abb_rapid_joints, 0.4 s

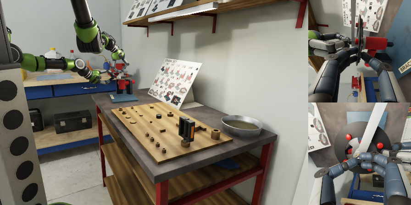R joints -21 28 71 -44 -79 -112, 668 -92 1034, 10 -10 -99, -69 71 -14, 4, tips 0 -12 130, 12 8 131, -12 9 131. L joints -20 3 81 18 -41 -25, 624 -43 1005, 80 -59 -9, -7 5 -100, 4, tips 0 10 145, 12 -11 146, -12 -11 146. Torso joints 802. Base. Camera -504 -705 1223, 91 29 -30, 31 -95 1
T_ROB_R: MoveAbsJ [-21.3,27.7,71.3,-44.3,-79.3,-112.5], vmax, fine, tool0;
T_ROB_R: g_MoveTo 3.9;
T_ROB_R: Set_thumb [0.0,-12.1,129.6];
T_ROB_R: Set_index [11.5,8.4,130.9];
T_ROB_R: Set_middle [-11.5,9.4,130.9];
T_ROB_L: MoveAbsJ [-20.2,2.7,80.8,17.6,-40.8,-25.4], vmax, fine, tool0;
T_ROB_L: g_MoveTo 3.6;
T_ROB_L: Set_thumb [0.0,9.6,145.4];
T_ROB_L: Set_index [11.5,-11.0,145.9];
T_ROB_L: Set_middle [-11.5,-11.2,145.9];
Set_torso [802.3];
Set_base [0.0,0.0,0.0];

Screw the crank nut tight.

T_ROB_R: MoveAbsJ [-21.8,29.3,68.7,-46.0,-82.5,-107.2], vmax, fine, tool0;
T_ROB_R: g_MoveTo 0.0;
T_ROB_R: Set_thumb [0.0,6.0,116.5];
T_ROB_R: Set_index [11.5,-5.3,122.0];
T_ROB_R: Set_middle [-11.5,-4.8,122.0];
T_ROB_L: MoveAbsJ [-20.3,2.6,80.9,17.5,-40.9,-25.2], vmax, fine, tool0;
T_ROB_L: g_MoveTo 0.0;
T_ROB_L: Set_thumb [0.0,-1.1,141.3];
T_ROB_L: Set_index [11.5,-3.3,143.0];
T_ROB_L: Set_middle [-11.5,-2.6,142.0];
Set_base [-0.1,-0.1,0.0];
